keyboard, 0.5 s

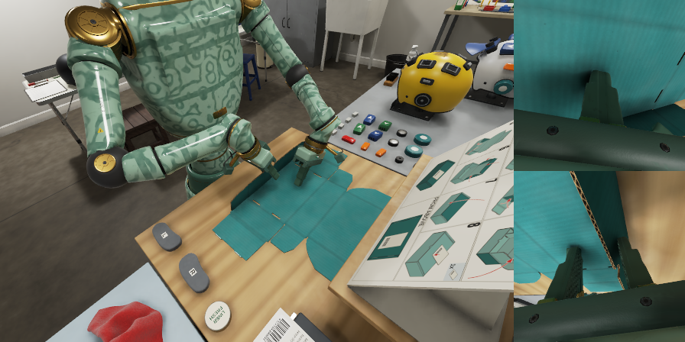R 3 525 539, 41 90 17, -66 16 73, 41. L 96 574 539, -37 88 -30, -61 -47 -63, 0. Base. Camera 591, -5 69 72, 100 7 0

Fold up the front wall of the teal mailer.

R> d3 f3 s2 i1 x1
